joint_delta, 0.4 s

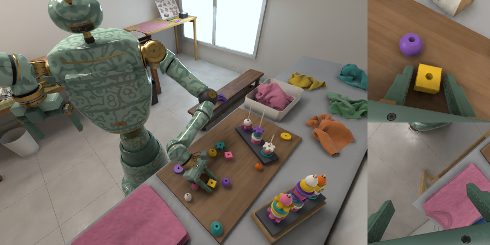R joints 127 32 -97 110 -98 110 -139, 398 -106 370, 0 0 -100, 0 100 0, 110. L joints 47 45 -70 97 41 -106 -42, 528 358 32, 50 54 -67, 74 -67 1, 47. Torso joints 345. Base. Camera 867 227 733, -72 10 -68, 22 97 -9

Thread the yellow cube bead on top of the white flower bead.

L499499499500495499503472 B500500500
